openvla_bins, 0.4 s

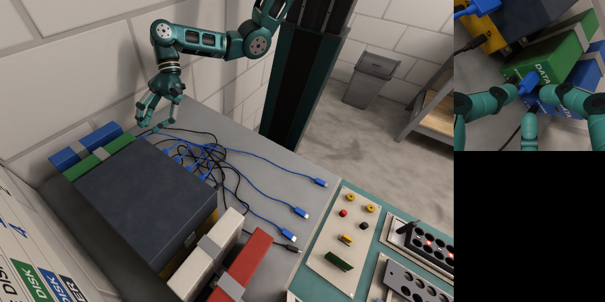R -226 -77 607, -50 86 12, -87 -48 -12, 27, tips 0 -22 153, 18 10 151, -19 11 152. Base. Camera 542, 3 -64 -77

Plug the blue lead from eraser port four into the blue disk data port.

135 120 135 128 128 128 47 128 128 128 128 128 128 128 128 128 138 128 128
